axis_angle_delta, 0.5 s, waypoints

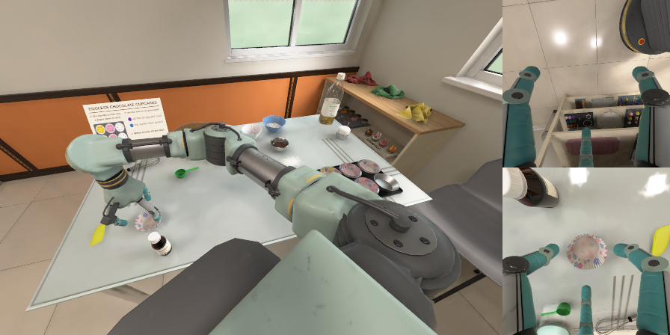R 519 30 71, 0 0 -100, 88 48 0, 92, tips 0 -54 146, 46 27 146, -47 27 147. L 67 623 140, 0 0 -100, -1 -100 0, 142, tips 0 82 147, 71 -41 147, -71 -41 147. Base. Head -40 45. Camera 85 -49 547, 54 -46 -70, -64 -77 0

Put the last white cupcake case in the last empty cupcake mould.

right position: -0.1 0.2 -4.2; rotation: 0.68 -0.48 0.55 0.6; gripper: 9.2; thumb: 0.0 0.0 0.0; index: 0.0 0.0 0.0; middle: -0.1 0.1 0.0
left position: 0.0 0.0 0.0
base: 0.0 0.0 0.0
head: 0.1 0.0
